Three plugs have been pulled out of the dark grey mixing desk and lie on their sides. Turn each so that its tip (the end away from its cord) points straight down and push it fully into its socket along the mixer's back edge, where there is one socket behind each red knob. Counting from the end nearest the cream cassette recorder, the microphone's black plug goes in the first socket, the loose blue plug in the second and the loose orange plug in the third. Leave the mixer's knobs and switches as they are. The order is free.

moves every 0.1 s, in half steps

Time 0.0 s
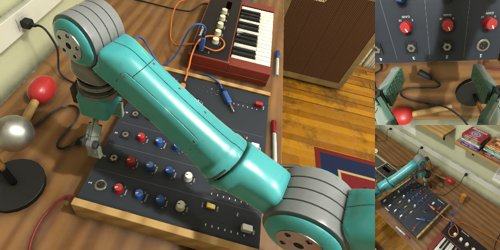C550 R471615334500600500476500403096

R502498499500500500460
R500496500503496505460
R499494503505488513460
R490500512499468516460
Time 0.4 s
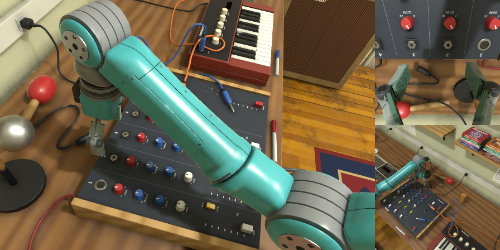C550 R470615334494600501484500401073

R475508526491448513460
R460514540488434515471
R451526549488428524500
R451532549492434529500
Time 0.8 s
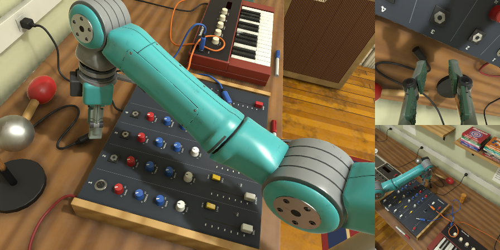C550 R461620344483598487533493406034

R456534542497444530500
R465534529499460525500
R478534518502478517500
R487522506503490510500
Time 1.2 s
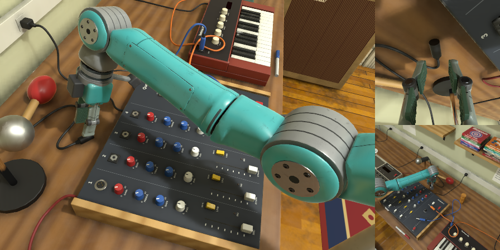C550 R454628349473594480557499418034

R496508502
hold
hold
hold
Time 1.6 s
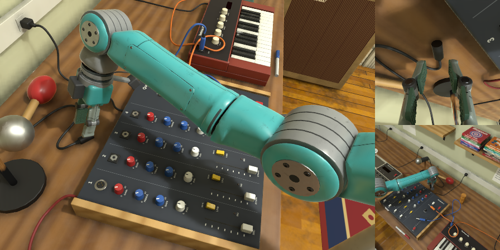C550 R454628350472594481558500418034

hold
R501496497
R502494495
hold
R501496497
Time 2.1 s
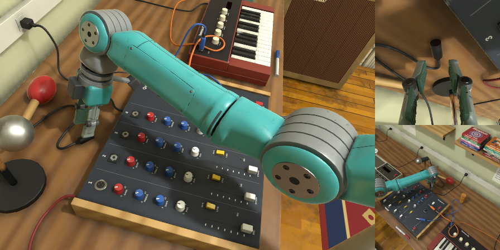C550 R454628349472594481558500418034

hold
hold
R501508497
R500518496
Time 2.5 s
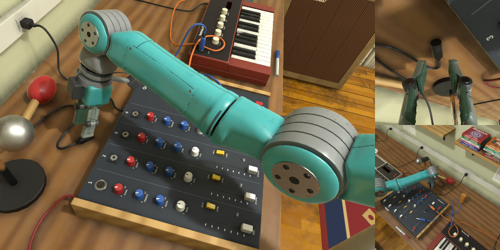C550 R453629349472594481558500418034

R497528495
R496530496
R497528495
R499522494
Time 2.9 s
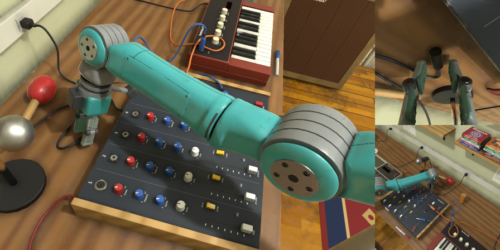C550 R452636348472594480558500418034

R498514496
R499506498
R502500499
hold
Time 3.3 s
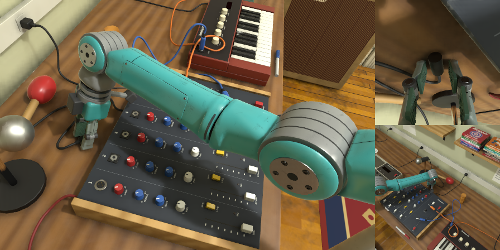C550 R452638348472594480558500418034

hold
R502496499500500500466
hold
hold
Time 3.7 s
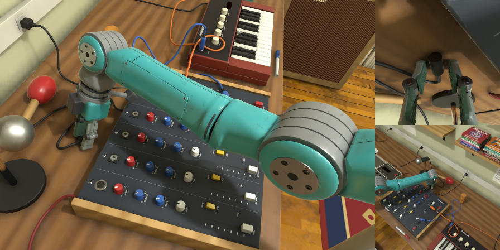C550 R452638348472594480558500418033

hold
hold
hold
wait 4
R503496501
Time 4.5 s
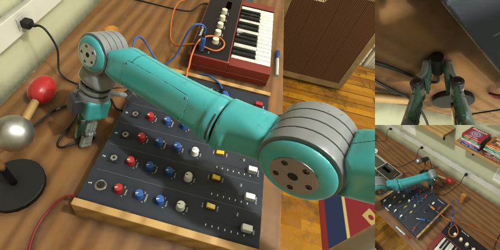C550 R452638348472594480558500418018

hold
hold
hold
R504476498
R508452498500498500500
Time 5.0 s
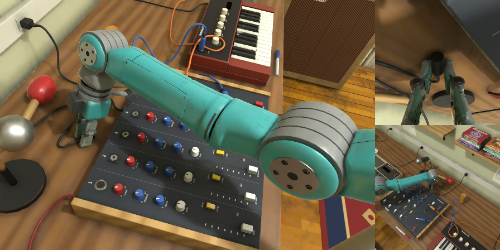C550 R452636348472594481558500418018

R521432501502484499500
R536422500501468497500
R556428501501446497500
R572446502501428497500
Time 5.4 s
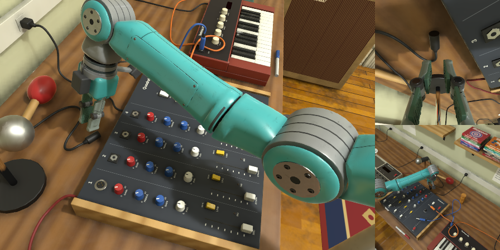C550 R459622348478595476575501434014

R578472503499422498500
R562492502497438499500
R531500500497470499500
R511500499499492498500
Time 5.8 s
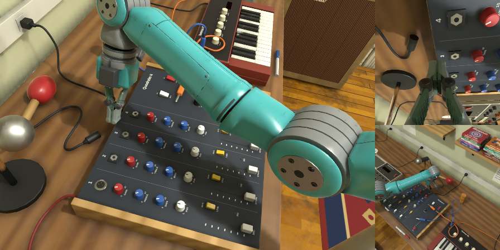C550 R471618349490595469595501470000

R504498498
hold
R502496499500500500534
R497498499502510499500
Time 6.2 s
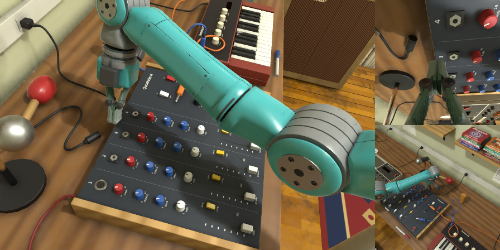C550 R472618349490595469595500470000

R490500498504522498500
R475506499504536496500
R461514502506548495500
R453522501505552497500
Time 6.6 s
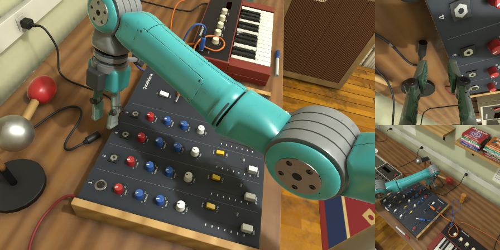C550 R465621350485596476582498443034

R455528500506550499500
R464526500504538500500
R477524498503524501500
R488516499503512501500
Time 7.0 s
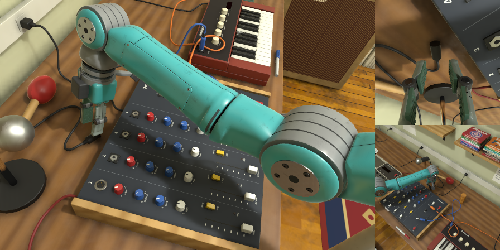C550 R458627350481597482566499425034

hold
hold
hold
R501508497
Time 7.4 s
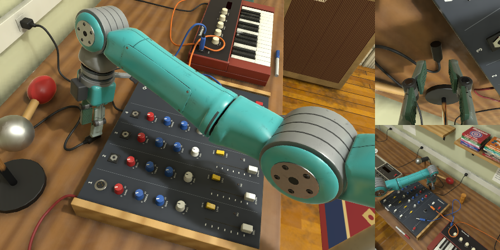C550 R457628350481597483565500424034

R500520496
R497528495
R497530495
R497526495
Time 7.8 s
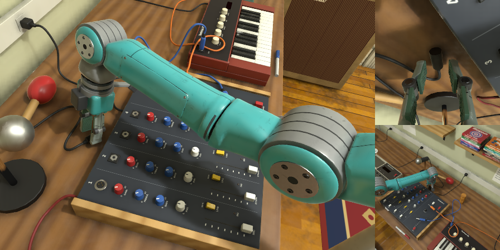C550 R457635349481597483565500424034

R500522496
R499512498
R502506499
R502500499
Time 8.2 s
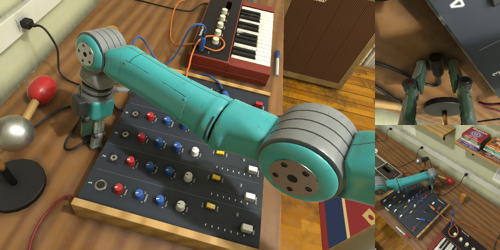C550 R456638349481597483565500424034

hold
R502498499500500500466
hold
hold
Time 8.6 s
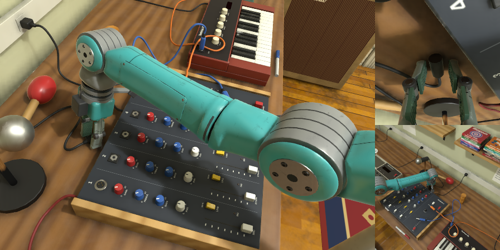C550 R456639349481597483565500424030

R501496497
hold
hold
hold
hold
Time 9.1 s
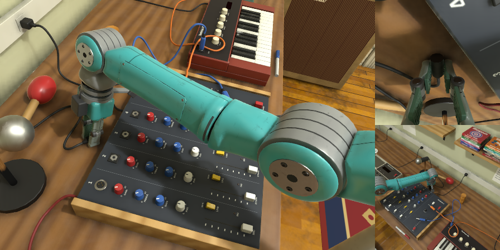C550 R456638349481597483565500424017

R504478500
R506456499
R515434499500490500500
R527424500500474500500
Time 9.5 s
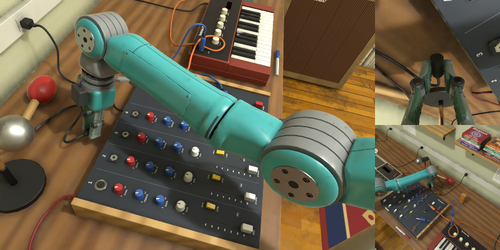C550 R458630349481597483567500426017

R546426502502452499500
R563442500501436497500
R568468502499430498500
R566494502497432499500
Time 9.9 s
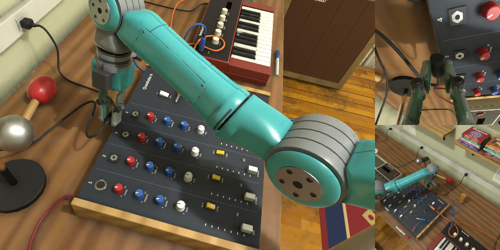C550 R471619349491597477594501467017

R552514501497446499500
R536526500497464499500
R522526500499482498500
R511516499500494500500
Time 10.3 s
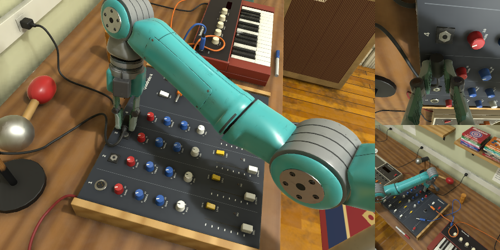C550 R478624350497597474599500489017

R504506498500498500500
hold
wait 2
R502502499500500500510
R502502499500500500505
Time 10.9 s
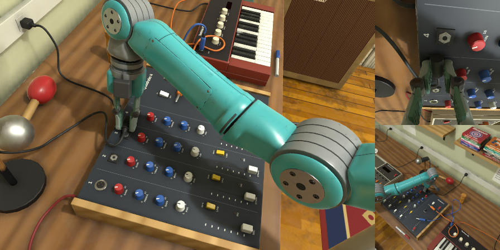C550 R478624350497596474599500490017

hold
hold
R502498499
hold
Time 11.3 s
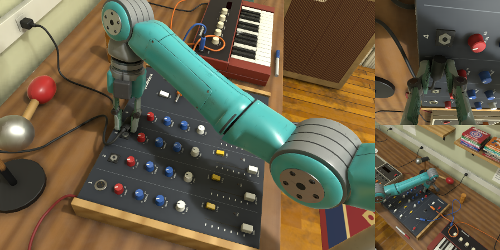C550 R478625350497597474599500490023

hold
hold
R502498499511500499500
R502498499530500496500
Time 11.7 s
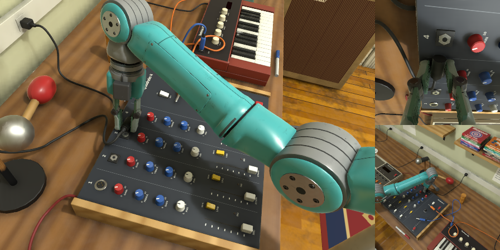C550 R478625350498598480599500490023

R501498497546500494497
R501498497557500494496
R502496499562500494500
R502496499565500492500
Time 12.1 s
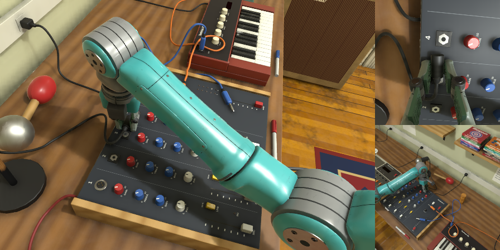C550 R478624350502598522599500489019

R501494497568500493503
R501496497566500494500
R501496497562500494500
R501498497555500493500
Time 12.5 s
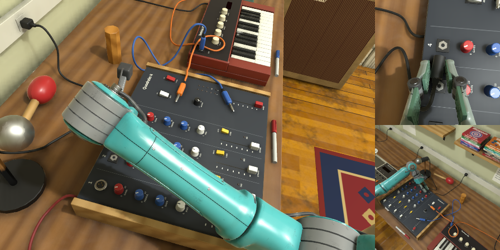C550 R478624350507577563599500489023

R501498497540500495477
R501498497
hold
hold
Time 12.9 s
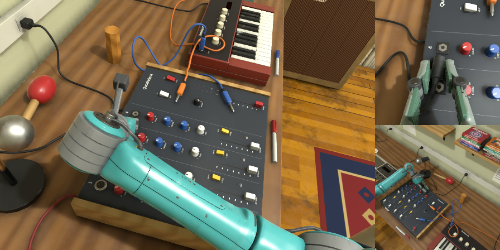C550 R478624349508568573599500489019

hold
hold
hold
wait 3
R502498504
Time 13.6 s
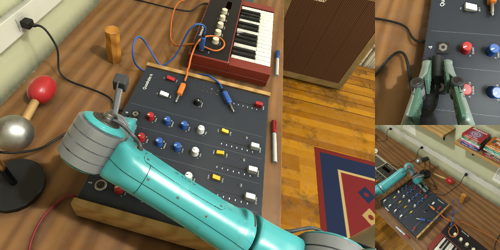C550 R478624349508568573599500489017

hold
R503500501
hold
hold
R501484493497502504500
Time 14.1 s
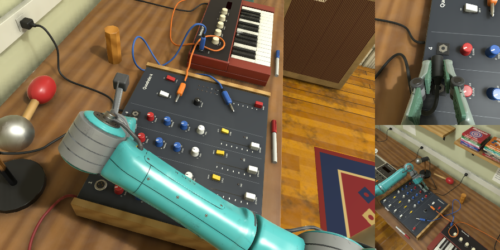C550 R478624350508568573599501489017

R502470486491504509500
R500464478481510521500
R498468470470516533500
R498472461460522540500
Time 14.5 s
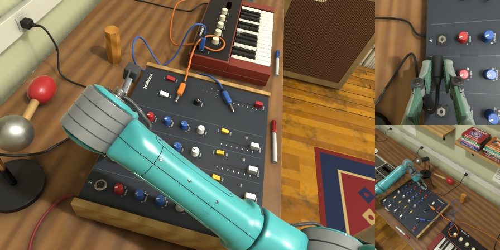C550 R477617344499580560596517479017

R500476455453526544500
R498482452450526543500
R497488450449526541500
R496494448446526539500
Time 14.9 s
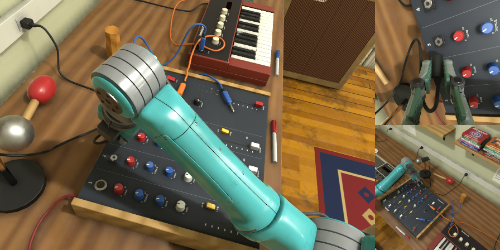C550 R477615333480594529581532451017

R498496447445526537500
R498498447443526533500
R495502446442524531500
R495506446440520528500
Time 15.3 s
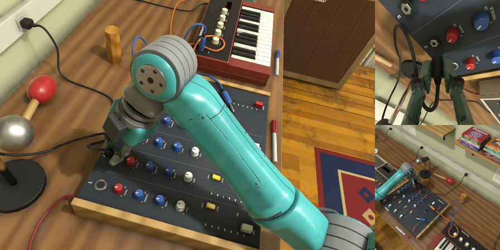C550 R475615322460591495562523425017

R496508448441518525500
R496510457448514522500
R496510466459510516500
R499512476473506509500
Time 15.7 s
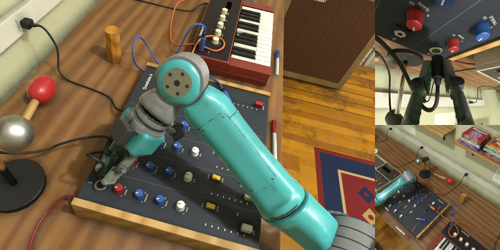C550 R474617314448580472553505416017

R501514484485504505500
hold
R501502497498500501500
hold
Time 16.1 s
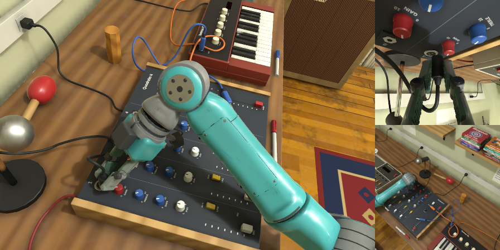C550 R474620312445577467552500415017

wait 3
R501496497
R500496496
hold
hold
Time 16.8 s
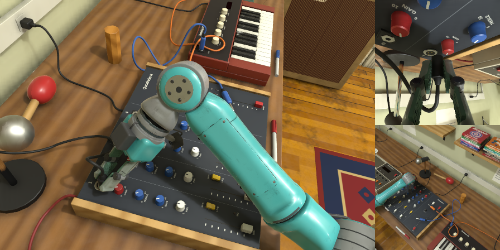C550 R474620311445577467552500415017

hold
R500504500501500497500
R499508498503500496500
R501508497503500496500
R501506497
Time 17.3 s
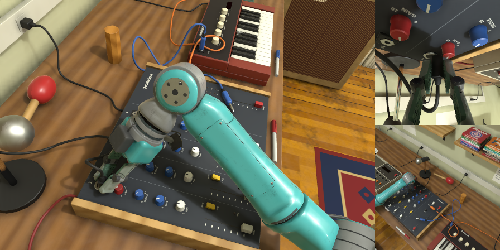C550 R474621311447579468552500415017

R502506499
R502504499
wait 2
R502502499
R502500499
R502498499
hold
R502496499
hold
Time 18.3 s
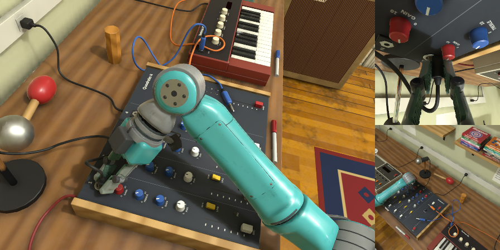C550 R474622311447579468552500415017

hold
R502494499
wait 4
R502496499
hold
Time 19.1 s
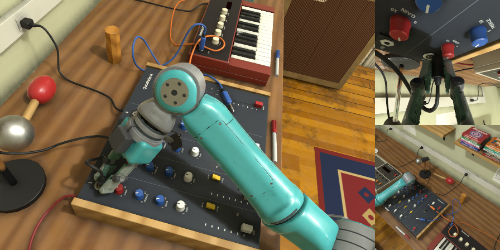C550 R474621311447579468552500415017

hold
hold
hold
R502496499
hold
R500494500
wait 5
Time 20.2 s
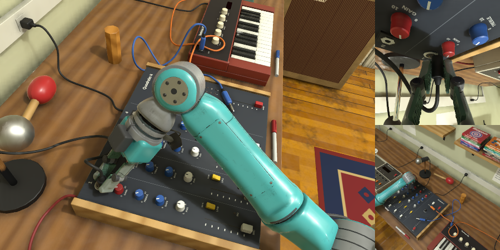C550 R473621311447579468552500415017

R502492499
R502488499
R502490499
hold
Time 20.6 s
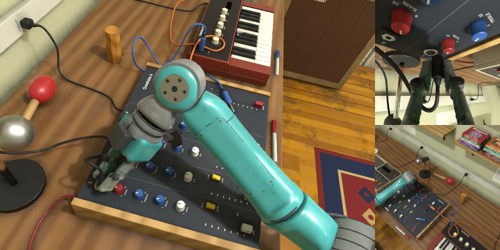C550 R473619311447579468552500415017

hold
R504504498
R504510498
R502510499
R502506499
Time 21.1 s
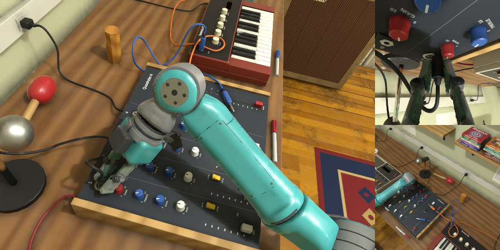C550 R474621311447579468552500415017

R502504499
R502504499
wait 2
R502502499
R502498499
hold
R502496499
hold
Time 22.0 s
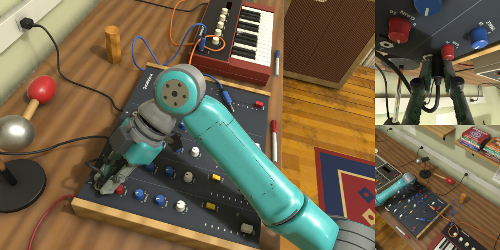C550 R474622311447579468552500415017

hold
R502494499
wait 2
R502496499
hold
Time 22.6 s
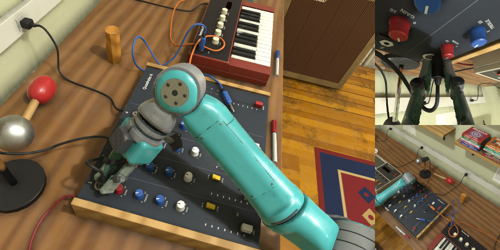C550 R474621311447579468552500415017

hold
hold
hold
hold
R502496499
hold
R502494499
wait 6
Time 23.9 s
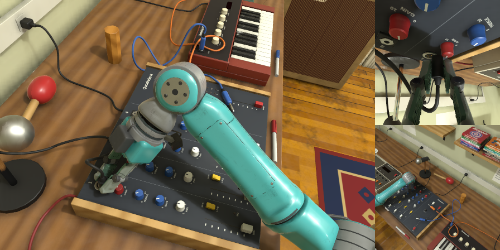C550 R474621311447579468552500415017

R502492499
R502488499
R502490499
R502494499
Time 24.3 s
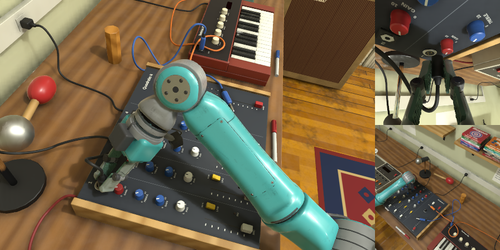C550 R474619311447579468552500415017

hold
hold
R499504498
R496512497
R496512497
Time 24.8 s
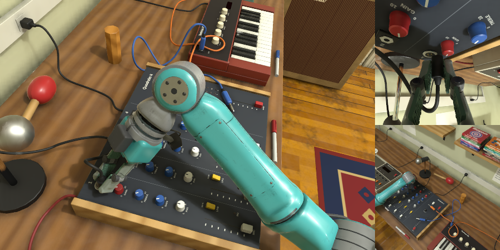C550 R473620311448579468552500415017

R500506500
R502504499
R502504499
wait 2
R502502499
R502500499
R502498499
hold
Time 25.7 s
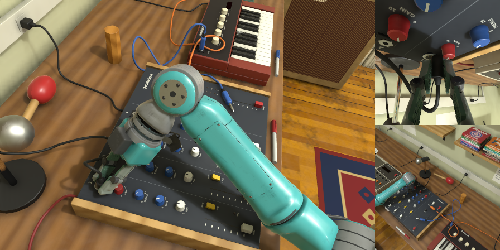C550 R473622311447579468552500415017

R502496499
hold
hold
R502494499
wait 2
R500496500
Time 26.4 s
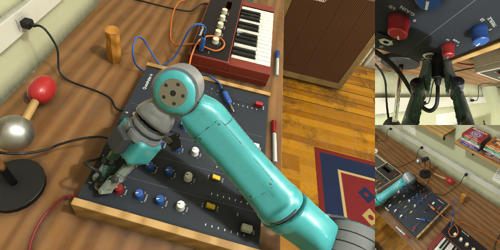C550 R473621311447579468552500415017

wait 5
R502496499
hold
R502494499
hold
